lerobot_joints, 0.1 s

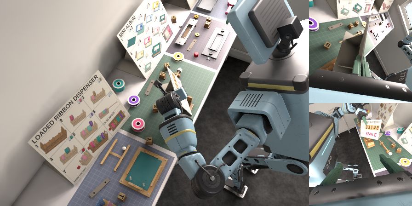R joints 77 47 -8 125 -56 90 -19, 371 -178 296, -10 87 -49, 99 7 -9, 110. L joints -6 92 47 124 -52 58 -2, 425 279 211, 23 -71 -66, -58 -65 49, 3. Torso joints 342. Base. Camera 74 920 1235, 33 -44 -84, -81 -58 -1
{"right_j1.pos": 77.0, "right_j2.pos": 47.4, "right_j3.pos": -7.9, "right_j4.pos": 124.7, "right_j5.pos": -56.5, "right_j6.pos": 89.6, "right_j7.pos": -18.6, "right_grip.pos": 100, "left_j1.pos": -6.1, "left_j2.pos": 92.5, "left_j3.pos": 47.1, "left_j4.pos": 124.3, "left_j5.pos": -52.3, "left_j6.pos": 58.0, "left_j7.pos": -1.6, "left_grip.pos": 2, "t1.pos": 342.3, "forward.pos": 0.0, "left.pos": 0.0, "turn_left.pos": 0.0}

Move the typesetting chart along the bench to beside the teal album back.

{"right_j1.pos": 77.0, "right_j2.pos": 47.4, "right_j3.pos": -8.0, "right_j4.pos": 124.6, "right_j5.pos": -56.5, "right_j6.pos": 89.7, "right_j7.pos": -18.6, "right_grip.pos": 100, "left_j1.pos": -3.8, "left_j2.pos": 79.9, "left_j3.pos": 51.3, "left_j4.pos": 125.0, "left_j5.pos": -60.5, "left_j6.pos": 67.6, "left_j7.pos": 5.7, "left_grip.pos": 0, "t1.pos": 342.4, "forward.pos": 0.0, "left.pos": 0.1, "turn_left.pos": 0.0}
